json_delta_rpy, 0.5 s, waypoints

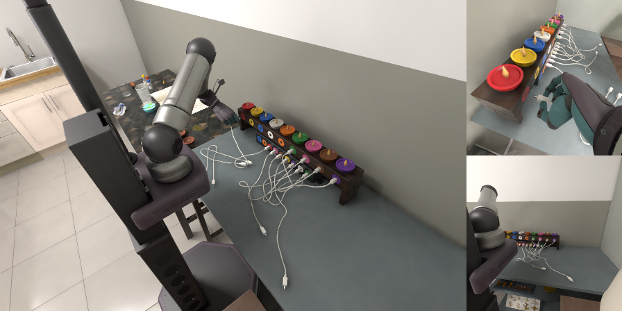R 497 302 101, 47 0 -88, -1 -100 0, 1, tips 18 35 107, 18 58 109, 7 45 63, -10 42 56, -22 41 51. Base. Camera -40 -634 801, 35 67 -65, 82 -55 -13

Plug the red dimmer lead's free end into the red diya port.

{"arm": {"position": {"x": -39.1, "y": -71.8, "z": 130.2}, "rotation": {"roll": 0.4, "pitch": 0.6, "yaw": 16.1}, "grip": 0.00, "thumb": {"thumb_x": 3.0, "thumb_y": 23.9, "thumb_z": -17.4}, "index": {"index_x": 5.6, "index_y": -24.0, "index_z": -18.6}, "ring": {"ring_x": -0.1, "ring_y": 0.3, "ring_z": -0.4}, "little": {"little_x": 0.4, "little_y": 0.0, "little_z": 0.1}}}
